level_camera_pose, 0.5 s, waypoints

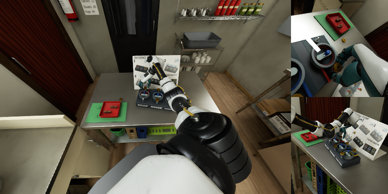R -1 577 586, 0 100 0, -94 0 -33, 32, tips 14 23 124, 24 70 126, 7 70 125, -10 40 66, -21 39 60. Base. Head -40 50. Camera 682, 0 77 64, 100 0 0
R500644396500600500406500467032t500500500i500500500m500500500r500500500l500500500 B500500500 E500500

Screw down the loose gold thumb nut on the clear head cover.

R500644396500600500413500450031t501502500i500498500m500498500r500500499
